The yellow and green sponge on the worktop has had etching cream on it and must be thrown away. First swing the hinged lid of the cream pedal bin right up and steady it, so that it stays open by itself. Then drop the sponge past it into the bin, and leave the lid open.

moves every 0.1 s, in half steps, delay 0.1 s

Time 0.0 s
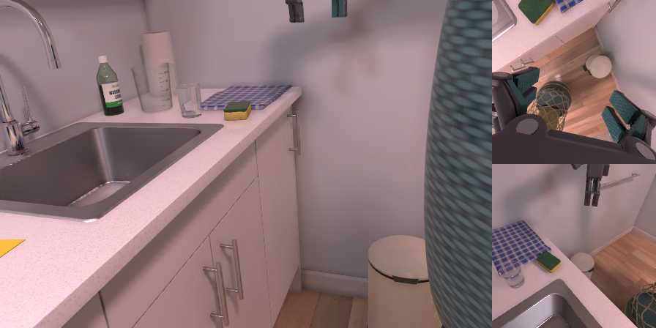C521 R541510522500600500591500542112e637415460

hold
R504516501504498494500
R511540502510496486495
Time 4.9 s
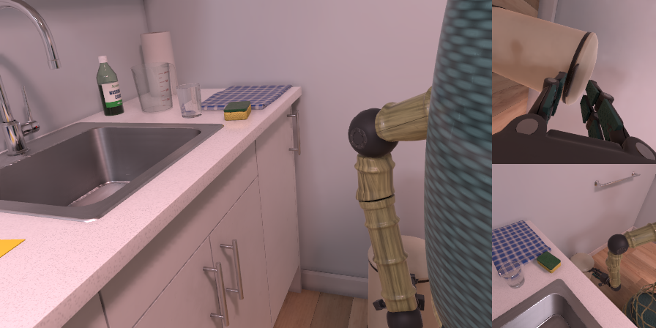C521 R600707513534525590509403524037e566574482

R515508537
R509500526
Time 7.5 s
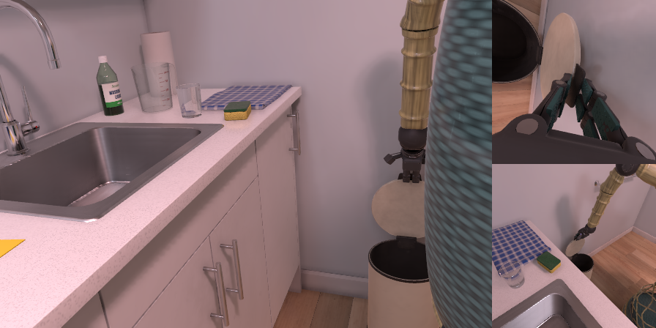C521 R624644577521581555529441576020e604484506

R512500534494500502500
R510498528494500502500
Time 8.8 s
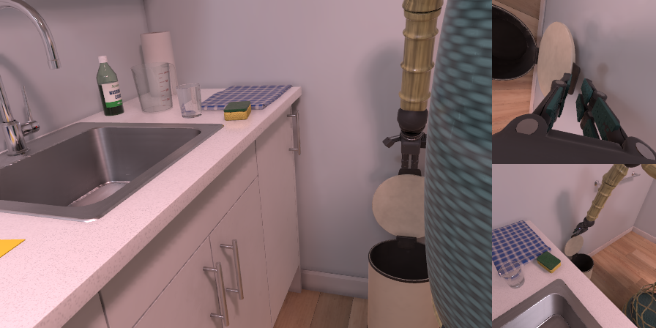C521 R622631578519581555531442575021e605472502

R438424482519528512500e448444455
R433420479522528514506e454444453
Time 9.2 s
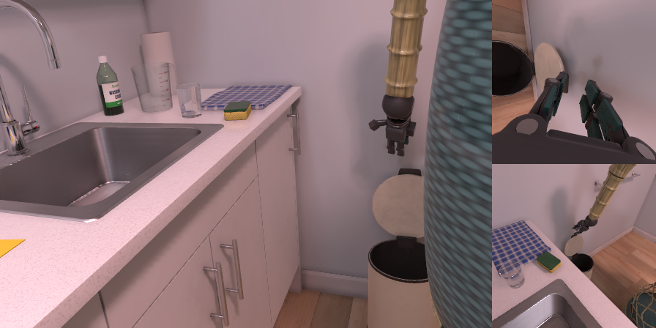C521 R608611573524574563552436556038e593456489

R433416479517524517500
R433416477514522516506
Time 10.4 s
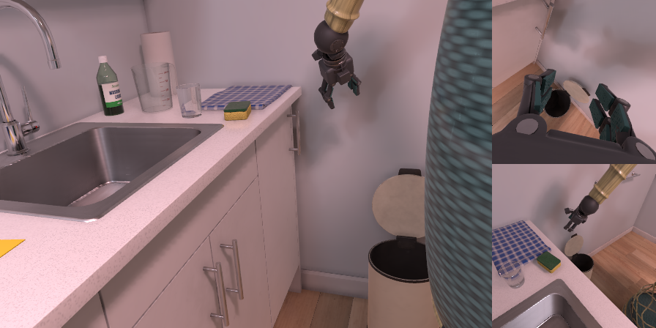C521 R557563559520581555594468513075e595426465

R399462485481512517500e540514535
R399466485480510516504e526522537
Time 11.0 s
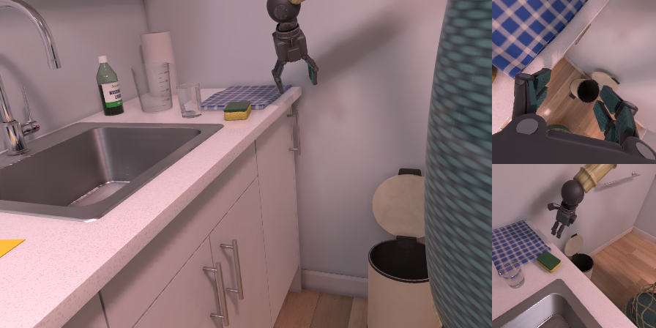C521 R523551552511594531599487503087e599436476

R396488482470514513500e470560540
R395492480470514513504e460566537
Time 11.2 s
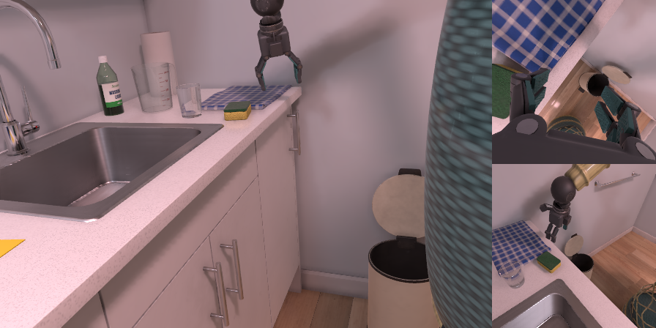C521 R511550550508598520600492499092e595442480

R402496480472516512500e455562529
R412500480478516510503e454556520
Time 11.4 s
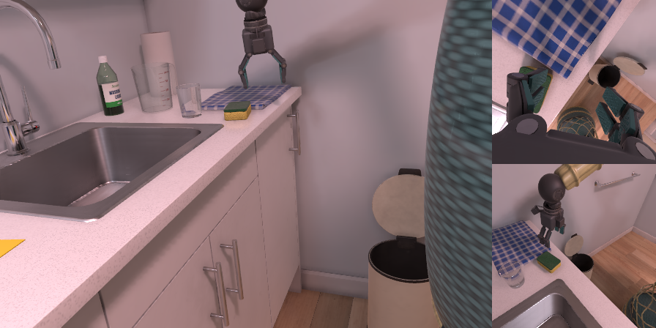C521 R500548548505599509600496494096e590449483

R433500485488514508500
R454502491496510506500
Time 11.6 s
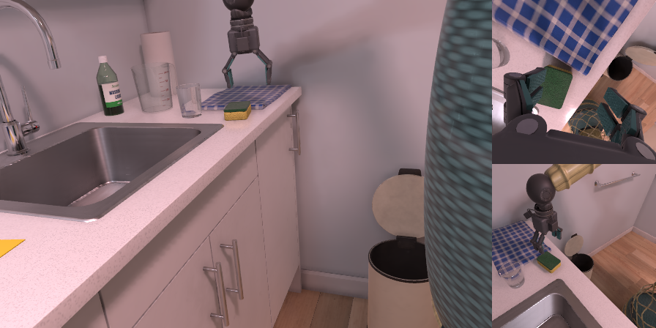C521 R490548546502600501599498488099e585453484

R477500495
hold
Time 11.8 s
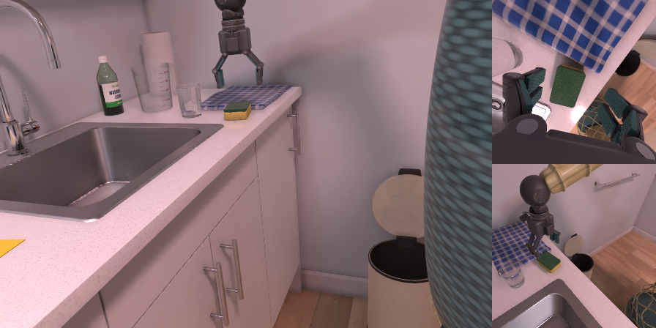C521 R486548545500600500599500485099e583454484

hold
hold
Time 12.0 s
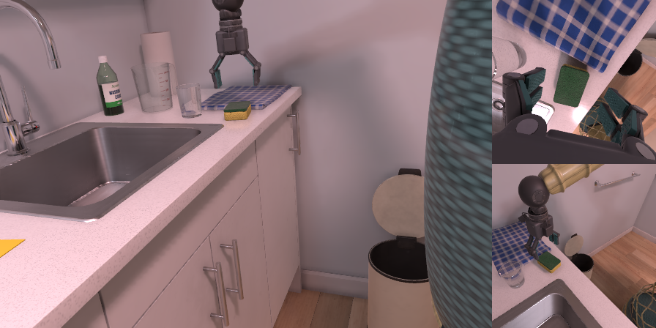C521 R486548545500600500599500485099e583454484

R496518482500500500497
R493536468500500500494
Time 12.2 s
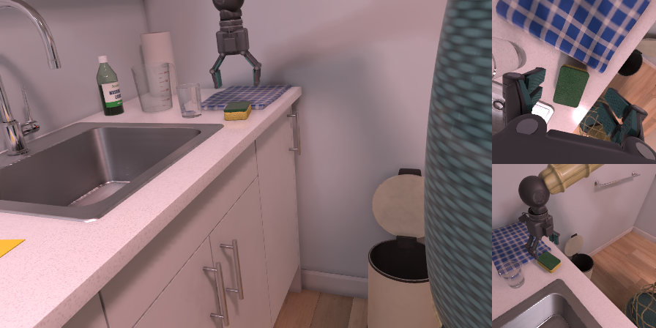C521 R486548545500600500599500485099e583454484

R494548472
R497552484500500500497
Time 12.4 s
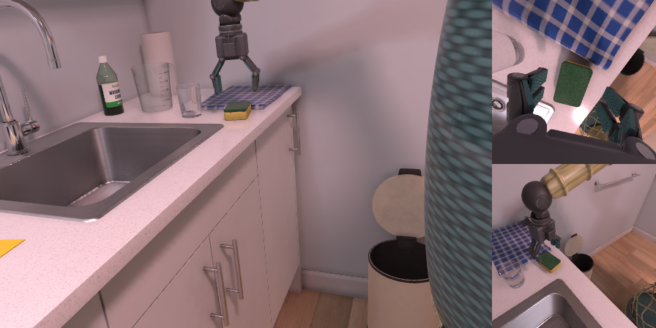C521 R485553541500600500599500485093e582454483

R499550492e496522512
R501540497e500520513
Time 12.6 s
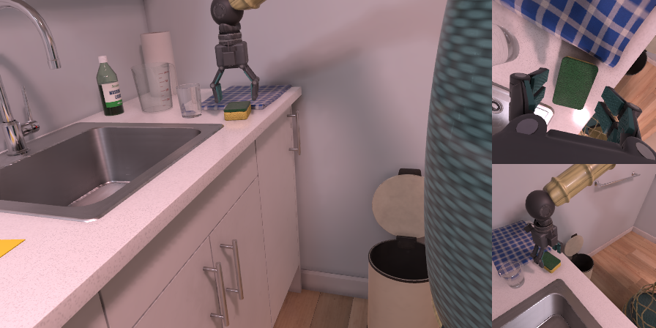C521 R485560539500600500599500485090e581457484

R500522500e498512507
Re498504501
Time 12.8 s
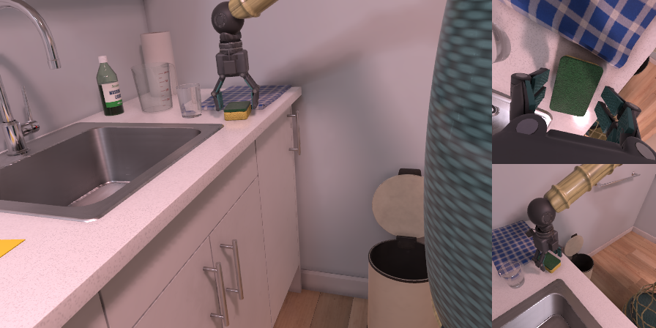C521 R485563539500600500599500485090e581458485

hold
R502498499500500500460
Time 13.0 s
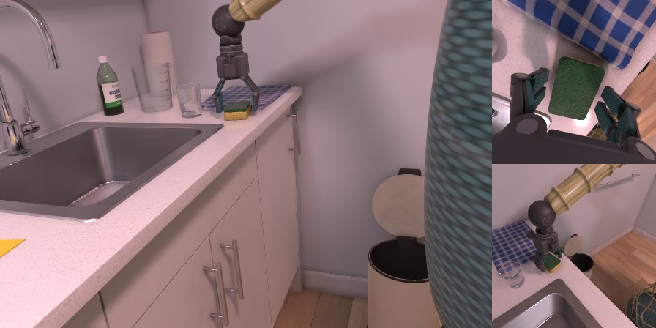C521 R485564539500600500599500485090e581458485

R502500499500500500460
R500500500500500500460
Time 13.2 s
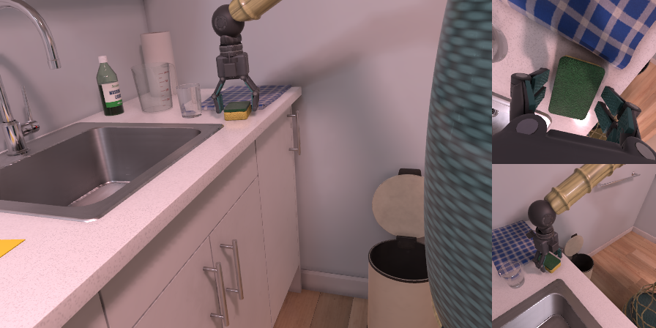C521 R485564539500600500599500485088e581458485

R500500500500500500476
hold
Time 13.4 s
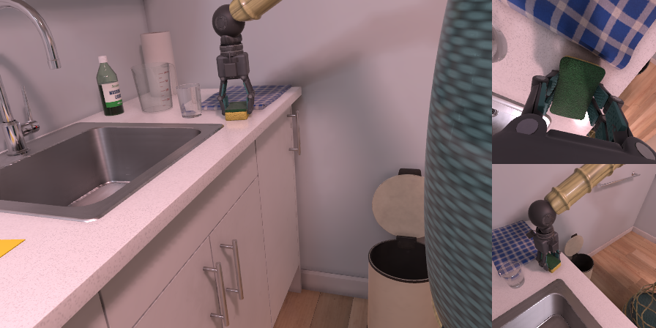C521 R485564539500600500599500485054e581458485

hold
hold
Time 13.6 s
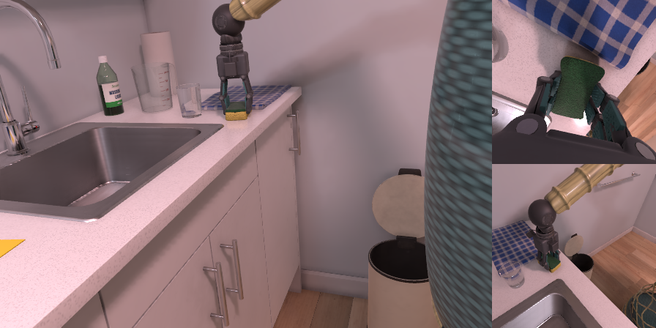C521 R485564539500600500599500485050e581458485

hold
R500478500
R504452501
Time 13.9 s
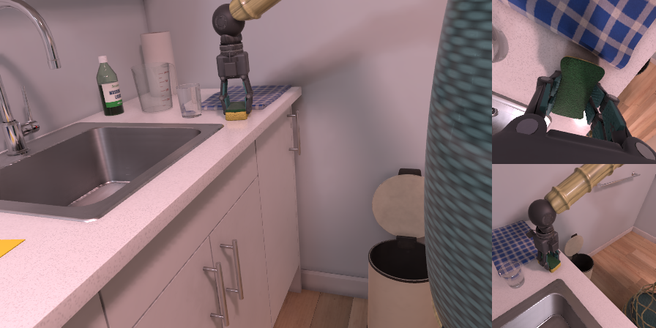C521 R485564539500600500599500485050e581458485

R520432502
R541428502
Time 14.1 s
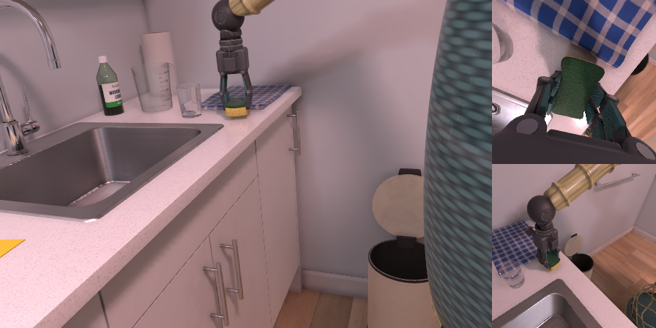C521 R485559539500600500599500485049e582455484

R572450504e568454501
R594476509
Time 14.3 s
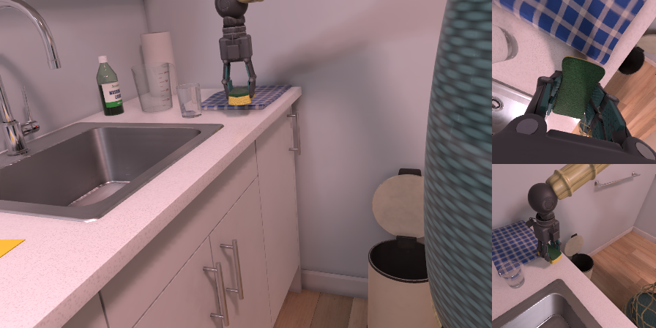C521 R489551539500600501599500485049e586450482

R603494510
R605498508
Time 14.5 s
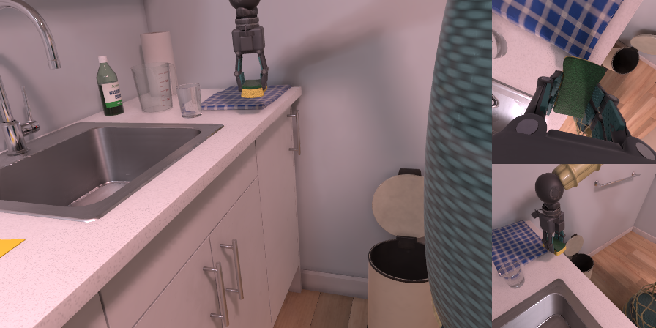C521 R500548540500600501599500485049e596445483

R602500506e584476504
R603504508e585482506
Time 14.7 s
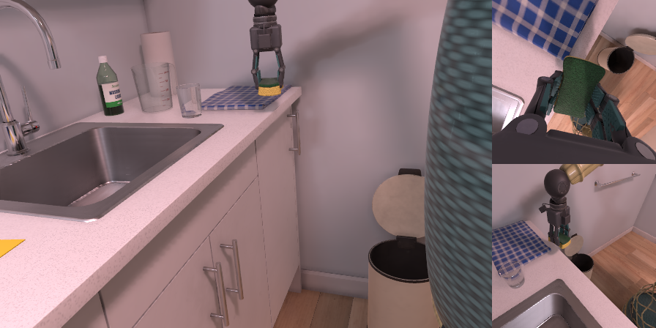C521 R514548541500600501599500485049e610440483

R601516511e579486506
R598526508e572492506
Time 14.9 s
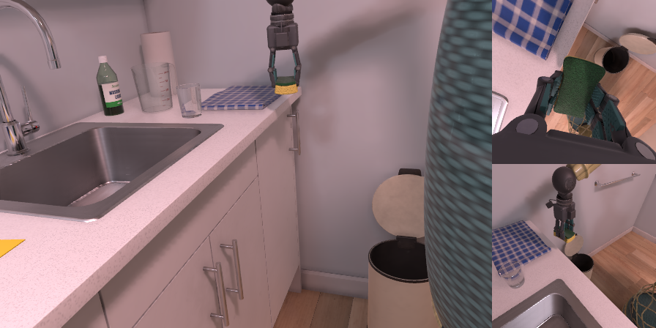C521 R526549543499600501599501485049e619438484

R594538507
R589550507
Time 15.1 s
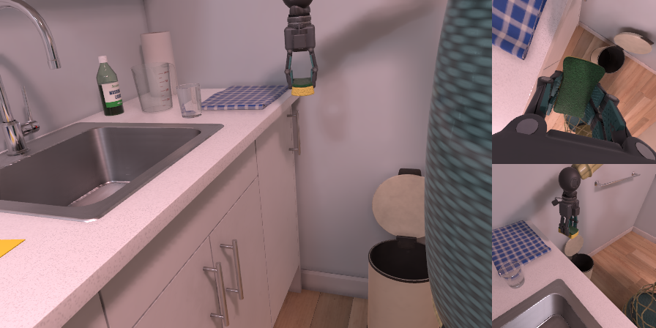C521 R537552543500600500599500485049e627438484

R583560507
R577568507e546520517
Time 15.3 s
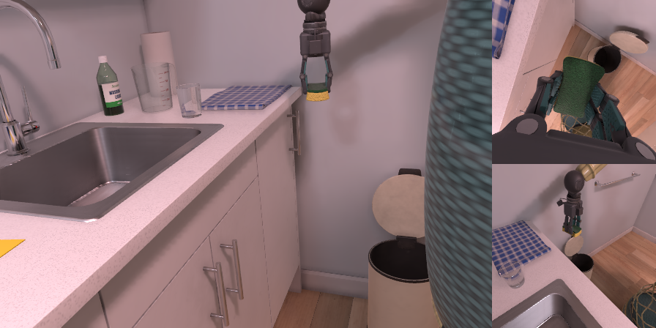C521 R544557544500600500599500485049e630438485

R572572506
R570576505
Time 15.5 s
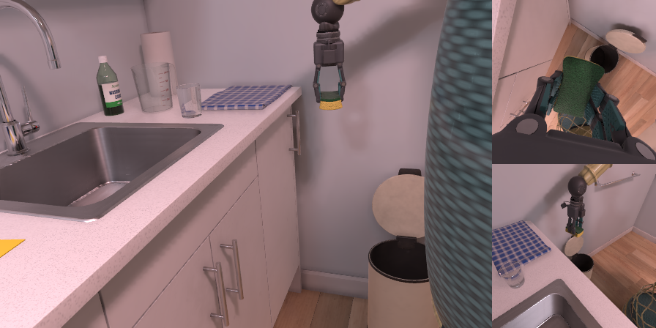C521 R553564545500600500599500485049e635440487

R565580503
R561582504500500500500e525534523
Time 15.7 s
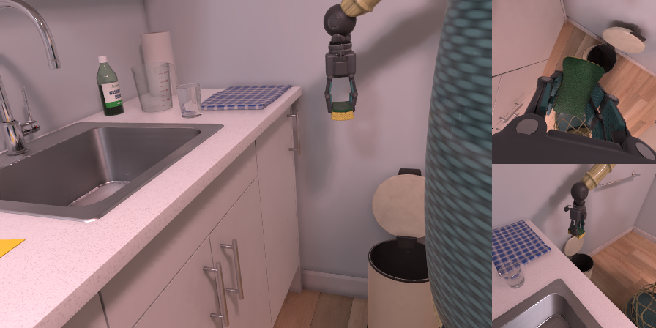C521 R563575546500600500599500485049e639444490

R556586503e522540526
R554586504e516540526
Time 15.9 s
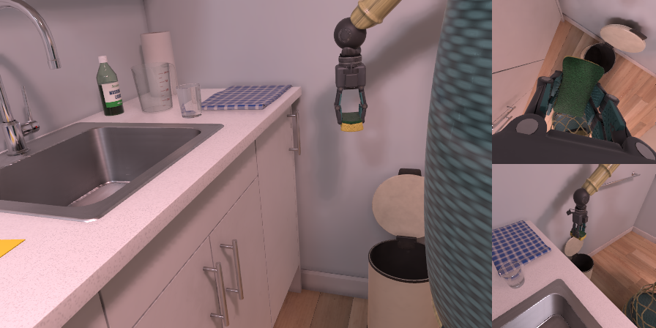C521 R569585546500600500599500485049e642449493

R552588503e509540526
R550590504e506546528
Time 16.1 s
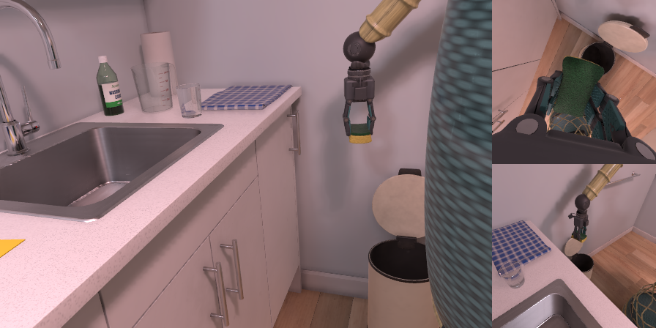C521 R575595547500600500599500485049e644454496

R547590502e503548527
R546592503e503550527
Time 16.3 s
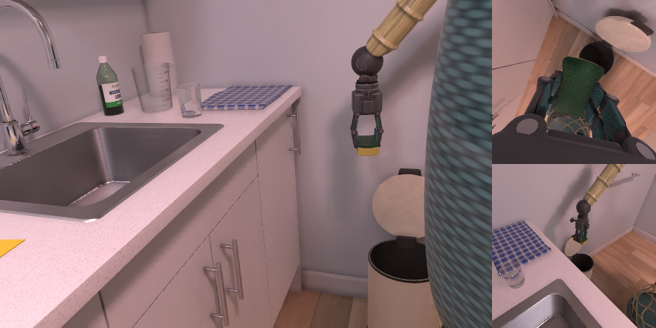C521 R579602547500600500599500485049e644456497

R544590504
R546592503
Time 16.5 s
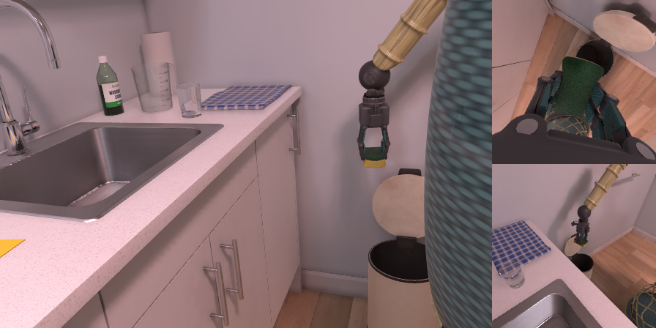C521 R586615548500600500599500485049e644465502

R546592503e503560527
R546592503
